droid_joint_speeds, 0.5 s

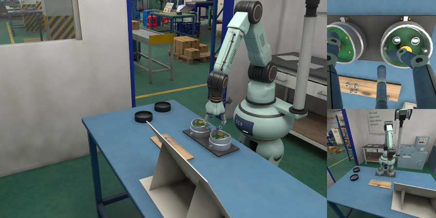R joints -16 22 122 -13 39 -36, 364 74 104, -9 -14 -99, 47 87 -17, 71, tips 0 -85 146, 19 11 147, -19 11 147. Torso joints 312. Base. Camera 1201 1089 749, -44 -81 -39, -88 48 0

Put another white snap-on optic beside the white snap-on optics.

[0.30, 0.22, -0.48, -0.10, 0.02, -1.44, 0.51, 0.000, 0.000, 0.000, 0.000, 0.000, 0.000, 0.000, 0.000, 0.000, 0.000, 0.000, 0.000, 0.000]
